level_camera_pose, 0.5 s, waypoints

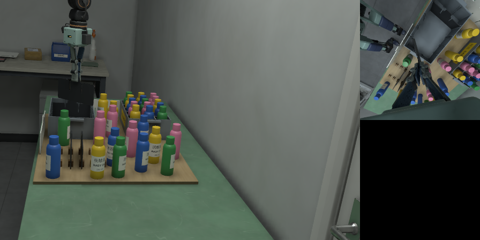R -359 346 1640, 0 100 -1, 44 0 90, 2. Base. Camera 609, 3 28 96, 99 -11 0
R410587660500600499544500590002 B500500500

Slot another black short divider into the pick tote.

R401591693501600500489500599000
